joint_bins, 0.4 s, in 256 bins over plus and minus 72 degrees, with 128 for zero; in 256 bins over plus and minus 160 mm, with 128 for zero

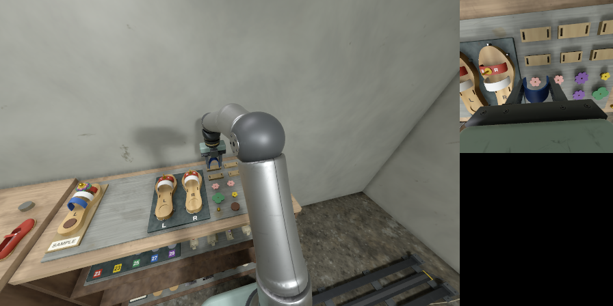R joints -6 26 2 89 -1 65 7, 580 70 129, 0 0 -100, 1 -100 0, 49. Torso joints 463. Base. Camera 17 130 624, 77 -19 -60, -24 -97 0

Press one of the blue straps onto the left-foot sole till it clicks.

113 127 131 128 126 129 147 77 128 128 128 128
